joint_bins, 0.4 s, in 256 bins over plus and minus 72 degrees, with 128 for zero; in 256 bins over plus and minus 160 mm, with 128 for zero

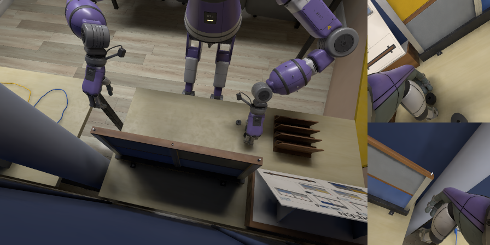R joints 58 74 -37 123 50 -76 56, 469 -323 1012, 1 1 -100, 98 -20 0, 39, tips 15 20 124, 24 74 125, 7 74 125, -10 40 66. L joints 60 61 -85 112 7 -55 88, 413 245 765, 0 0 -100, -99 -11 -1, 40, tips 15 -19 125, 24 -74 125, 6 -74 125, -10 -40 66. Torso joints 471. Base. Camera 799 63 1657, -40 -12 -91, -20 98 -4

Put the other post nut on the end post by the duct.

128 123 126 132 123 124 131 104 128 128 128 128 128 128 128 128 128 128 128 128 128 128 128 128 128 128 128 61 128 119 128 128 137 128 128 137 128 128 128 128 128 128 128 128
